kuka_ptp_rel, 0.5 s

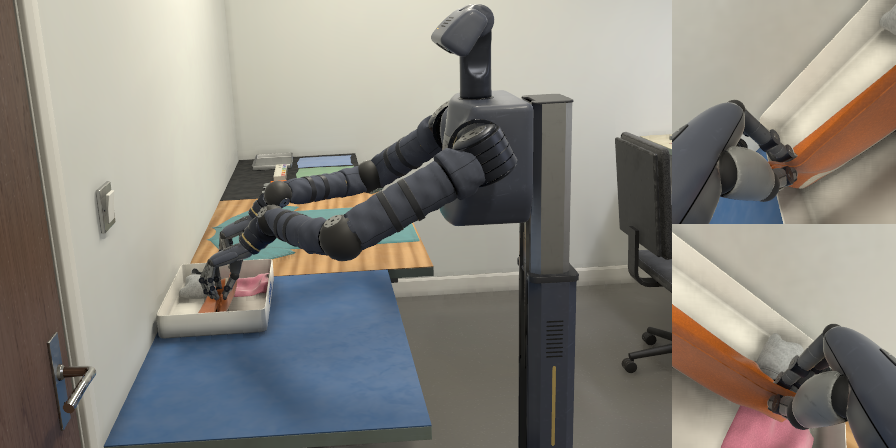R joints 50 38 -58 87 28 -58 46, 666 -212 97, 15 1 -99, 99 4 15, 0, tips 14 36 125, 19 51 126, 4 50 126, -12 48 122, -28 49 109. L joints 63 9 -79 72 18 -70 64, 666 -1 89, 17 12 -98, -98 7 -16, 4, tips 13 -42 124, 21 -54 127, 4 -68 124, -13 -54 122, -27 -57 109. Torso joints 735. Base. Camera 345 1847 748, 2 -97 -26, -100 0 -6

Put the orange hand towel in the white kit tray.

R: PTP_REL {A1 -1.91, A2 1.06, A3 -0.01, A4 2.40, A5 -2.03, A6 0.04, A7 1.77}
L: PTP_REL {A1 -1.12, A2 0.27, A3 -1.03, A4 1.95, A5 -2.35, A6 -1.49, A7 1.61}
L: GRIP(0.0)
